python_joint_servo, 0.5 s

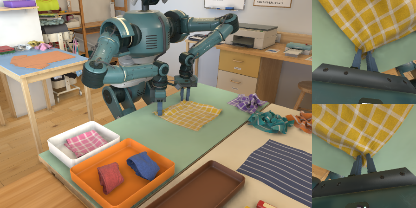R joints 69 55 -93 136 -112 85 38, 288 -178 14, -1 0 -100, 70 -71 -1, 16. L joints 98 11 -119 121 83 -62 65, 286 14 15, -1 0 -100, -69 -72 1, 16. Torso joints 293. Base. Camera 1028 -982 565, -62 66 -42, 73 69 -1
right.servo_j([1.204, 0.953, -1.624, 2.366, -1.963, 1.483, 0.659])
right.gripper.move(0.016)
left.servo_j([1.718, 0.194, -2.075, 2.107, 1.456, -1.083, 1.142])
left.gripper.move(0.016)
torso.move(0.293)
base.move(0.000, 0.000, 0.000)

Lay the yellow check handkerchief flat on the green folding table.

right.servo_j([1.196, 0.983, -1.627, 2.386, -1.968, 1.472, 0.650])
right.gripper.move(0.031)
left.servo_j([1.718, 0.205, -2.082, 2.131, 1.448, -1.084, 1.153])
left.gripper.move(0.034)
